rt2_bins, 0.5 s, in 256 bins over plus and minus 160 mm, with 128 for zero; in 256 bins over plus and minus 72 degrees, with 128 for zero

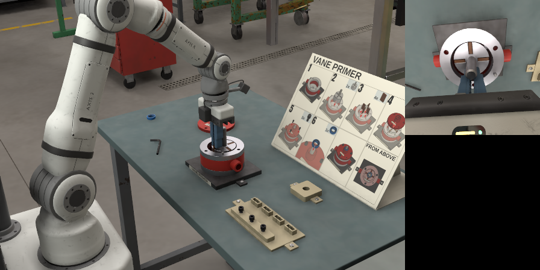R 512 122 941, -1 0 -100, 5 -100 0, 5. Camera -119 -1048 1632, 40 80 -45, 88 -47 -4

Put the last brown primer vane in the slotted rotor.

0 128 128 126 128 128 128 209
